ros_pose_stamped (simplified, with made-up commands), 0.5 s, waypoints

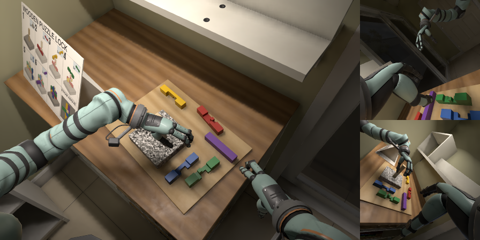R 482 -121 952, 16 25 -95, 52 80 30, 81, tips 13 -10 103, 18 89 104, 3 90 105. L 486 99 895, 19 -47 -86, -43 75 -51, 46, tips 13 -10 104, 18 -68 105, 4 -69 105. Base. Camera 270 -147 1507, 38 40 -84, 66 -75 -6
right_pose: {position: {x: 0.4818, y: -0.1209, z: 0.9522}, orientation: {x: 0.278, y: 0.949, z: 0.144, w: 0.043}}
right_gripper: {position: 0.0806}
right_thumb: {thumb_x: 0.0127, thumb_y: -0.0104, thumb_z: 0.1033}
right_index: {index_x: 0.0178, index_y: 0.0891, index_z: 0.1042}
right_middle: {middle_x: 0.0034, middle_y: 0.0897, middle_z: 0.1053}
left_pose: {position: {x: 0.4860, y: 0.0991, z: 0.8946}, orientation: {x: -0.239, y: 0.934, z: -0.262, w: 0.033}}
left_gripper: {position: 0.0457}
left_thumb: {thumb_x: 0.0127, thumb_y: -0.0104, thumb_z: 0.1044}
left_index: {index_x: 0.0177, index_y: -0.0685, index_z: 0.1052}
left_middle: {middle_x: 0.0035, middle_y: -0.0689, middle_z: 0.1050}
base: {forward: 0.0000, left: 0.0000, turn_left: 0.000}

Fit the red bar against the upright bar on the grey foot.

right_pose: {position: {x: 0.4819, y: -0.1209, z: 0.9521}, orientation: {x: 0.278, y: 0.949, z: 0.144, w: 0.043}}
right_thumb: {thumb_x: 0.0126, thumb_y: -0.0103, thumb_z: 0.1033}
right_index: {index_x: 0.0178, index_y: 0.0890, index_z: 0.1043}
right_middle: {middle_x: 0.0034, middle_y: 0.0896, middle_z: 0.1053}
left_pose: {position: {x: 0.6132, y: 0.1355, z: 0.8506}, orientation: {x: -0.461, y: 0.872, z: -0.160, w: -0.045}}
left_gripper: {position: 0.0458}
left_thumb: {thumb_x: 0.0129, thumb_y: -0.0103, thumb_z: 0.1044}
left_index: {index_x: 0.0177, index_y: -0.0685, index_z: 0.1051}
left_middle: {middle_x: 0.0036, middle_y: -0.0689, middle_z: 0.1048}
base: {forward: 0.0001, left: 0.0000, turn_left: 0.000}
